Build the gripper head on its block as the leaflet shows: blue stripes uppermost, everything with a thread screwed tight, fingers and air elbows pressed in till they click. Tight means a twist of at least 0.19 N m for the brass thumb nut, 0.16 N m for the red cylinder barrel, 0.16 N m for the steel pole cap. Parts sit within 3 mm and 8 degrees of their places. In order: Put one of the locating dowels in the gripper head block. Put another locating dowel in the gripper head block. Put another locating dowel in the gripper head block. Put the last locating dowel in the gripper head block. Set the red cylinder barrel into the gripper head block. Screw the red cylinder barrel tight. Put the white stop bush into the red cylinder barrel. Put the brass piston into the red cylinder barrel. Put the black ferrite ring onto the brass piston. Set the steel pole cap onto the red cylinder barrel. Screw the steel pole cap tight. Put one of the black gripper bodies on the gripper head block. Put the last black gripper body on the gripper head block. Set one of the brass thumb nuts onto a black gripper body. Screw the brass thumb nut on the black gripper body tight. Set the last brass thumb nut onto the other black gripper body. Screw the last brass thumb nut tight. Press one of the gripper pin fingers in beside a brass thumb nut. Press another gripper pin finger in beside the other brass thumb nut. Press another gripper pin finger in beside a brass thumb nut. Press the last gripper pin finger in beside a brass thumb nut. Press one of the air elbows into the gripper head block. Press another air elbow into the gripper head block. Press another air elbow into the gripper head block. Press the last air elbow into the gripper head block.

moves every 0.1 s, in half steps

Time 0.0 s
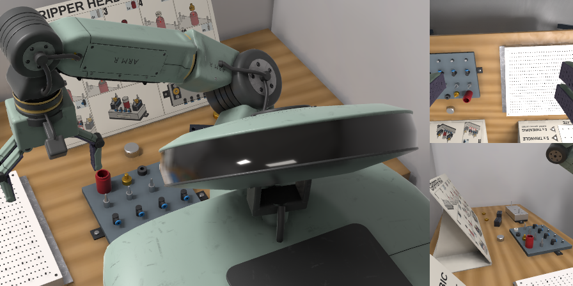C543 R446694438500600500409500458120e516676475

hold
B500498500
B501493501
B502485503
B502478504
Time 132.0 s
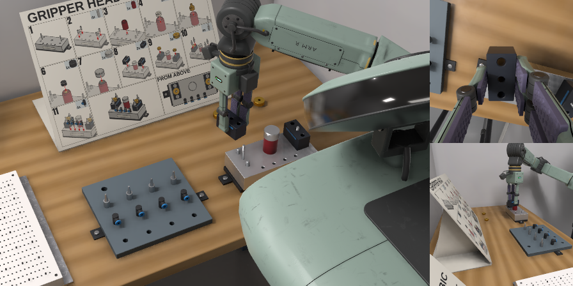C543 R516736523500600500577500564030e599692490

R532490461500540500500
R525510467500524500500
R513520481
R503520495497504499500
R500512500
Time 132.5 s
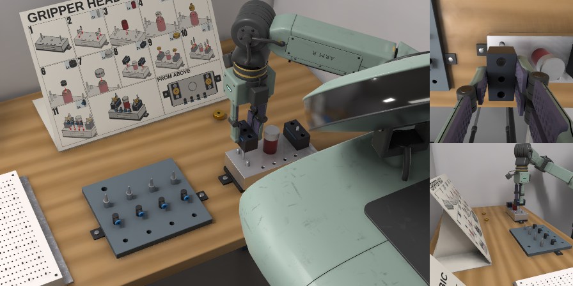C543 R522738516500600500589500546030e605691484

R500504500500500500500
hold
hold
hold
R501500502
R501502502
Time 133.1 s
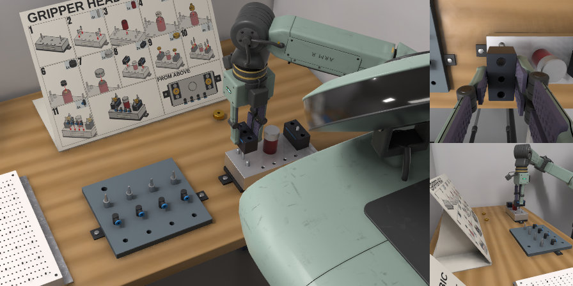C543 R522739517500600500589500546030e605691484

R501506502
R500508500
R500510500
R500510500
R500510500
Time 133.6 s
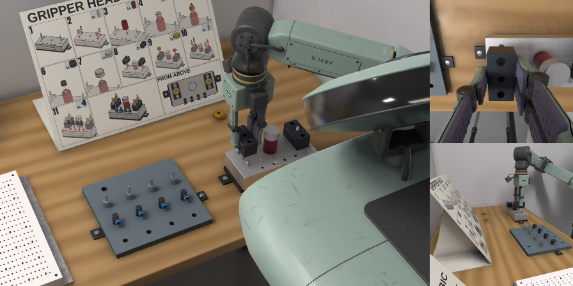C543 R522742517500600500589500546030e605692485

R500510500
R500510500
R500510500
R500510500
R500510500
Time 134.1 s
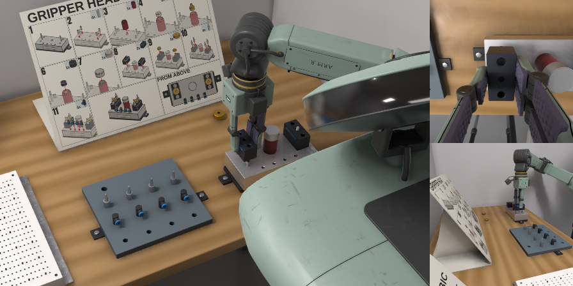C543 R522745517500600500589500546030e606693485

R500510500
R500510500
R500508500
R500508500
R500510500
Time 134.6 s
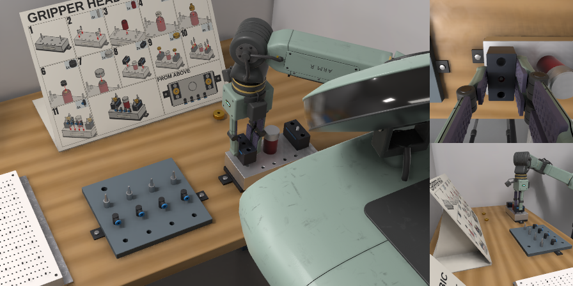C543 R522747517500600500589500546030e606695485

R500510500
R500510500
R500510500500500500512
hold
hold
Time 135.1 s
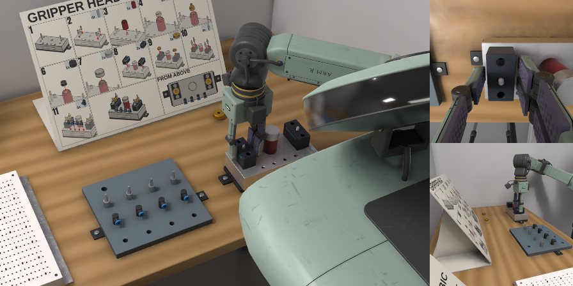C543 R522750517500600500589500546041e606696486

hold
hold
hold
R500480500
R501456502
R496434514500498500500
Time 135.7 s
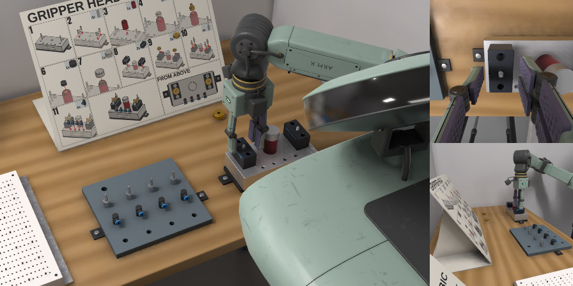C543 R522743517500600500589500546042e606694485

R493432530500492500495
R487460546500476500500
R484494557500458500500
R483516560500448500500
R485522559502442499500
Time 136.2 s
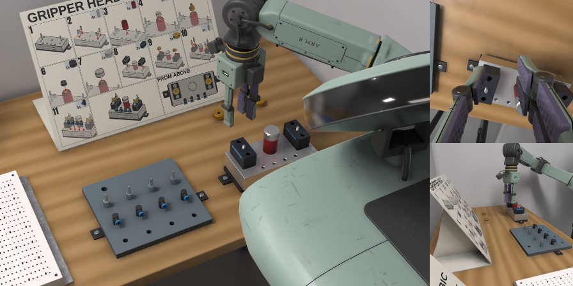C543 R518738531500600499569501573037e598694491

R486526557502438499500
R486528555502438499500
R486530555502436499500
R486530555500434500500e469518522
R486530557502434499500e466504519
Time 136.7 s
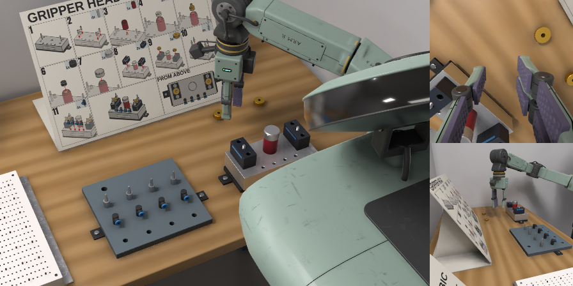C543 R514745546500600499516501599037e590701498

R484528557503436501500e466508519
R486528555503442501500
R487532552502446499500
R488540550502452499500
R488542542502460499500
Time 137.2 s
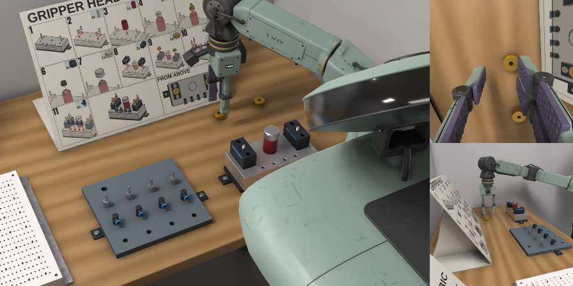C543 R510754560500600499466501594037e580706504

R493538525502478499500
R497528509
R500516500
R501506497501500502500
hold
